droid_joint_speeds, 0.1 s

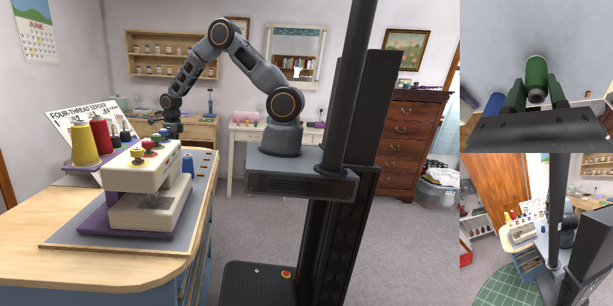R joints 19 42 99 -2 39 -21, 511 -176 105, 0 0 -100, 6 -100 0, 40. Torso joints 579. Base. Camera 179 744 406, 8 -94 -33, -99 -10 5

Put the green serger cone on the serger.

[-0.04, -0.45, 0.06, 0.01, 0.39, 0.02, 0.72, -0.001, 0.000, 0.000, 0.00]
